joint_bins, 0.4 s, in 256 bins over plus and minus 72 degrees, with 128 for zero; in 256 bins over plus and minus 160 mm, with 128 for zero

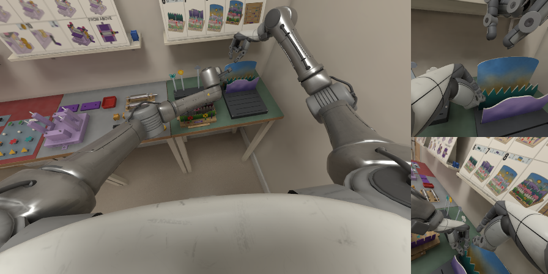R joints 53 42 -24 81 77 -68 -7, 785 -221 229, 2 30 -95, 76 62 21, 4, tips 16 36 134, 17 65 135, 7 47 80, -11 43 71. L joints 62 3 -65 53 14 -39 105, 798 -200 85, 18 -59 -78, -98 -17 -10, 0, tips 18 -47 134, 18 -58 135, 7 -48 70, -11 -45 61. Torso joints 759. Base. Camera 124 -10 620, 50 -5 -86, -11 -99 0

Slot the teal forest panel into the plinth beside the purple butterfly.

128 128 128 128 128 128 128 9 128 128 128 128 128 128 128 128 128 128 128 128 128 138 128 145 132 120 128 0 128 128 129 128 128 128 128 127 126 128 128 128 127 128 128 128
